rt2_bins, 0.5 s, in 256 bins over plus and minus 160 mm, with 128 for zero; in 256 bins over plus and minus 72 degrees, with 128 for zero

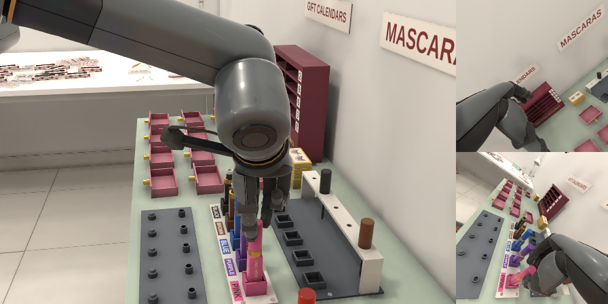R 544 -390 113, 0 -1 -100, 39 92 -1, 22, tips 16 28 123, 25 66 124, 6 66 125, -13 41 66. L 543 113 391, 0 0 -100, -100 0 0, 96, tips 17 13 122, 29 -106 123, 6 -107 125, -18 -107 121. Base. Camera 442 -925 448, 11 91 -39, 99 -12 0

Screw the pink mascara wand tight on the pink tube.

0 129 126 127 128 128 226 198 128 128 128 128 128 128 128 128 128 128 128 128 128 128 128 128 128 128 0 128 128 128 128 128 128 128 128 128 128 128 128 128 128 128
